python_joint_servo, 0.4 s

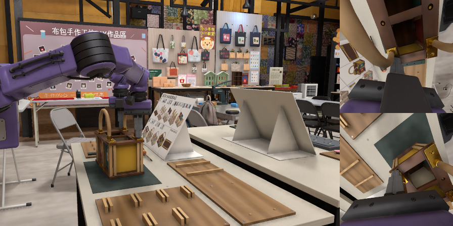R joints 115 36 66 98 -43 -94 22, 509 -134 148, 2 1 -100, -89 46 -1, 0. L joints 115 24 65 91 -40 -90 -31, 510 65 148, 1 -1 -100, -89 46 -2, 0. Torso joints 685. Base. Camera 143 -1082 363, 46 88 -14, 89 -46 0
right.servo_j([2.002, 0.623, 1.155, 1.706, -0.759, -1.638, 0.383])
right.gripper.move(0.000)
left.servo_j([2.015, 0.412, 1.136, 1.595, -0.695, -1.578, -0.542])
left.gripper.move(0.000)
torso.move(0.685)
base.move(0.000, 0.000, 0.000)

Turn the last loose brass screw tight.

right.servo_j([2.000, 0.603, 1.145, 1.680, -0.735, -1.644, 0.400])
left.servo_j([2.003, 0.411, 1.138, 1.576, -0.690, -1.588, -0.578])
torso.move(0.684)
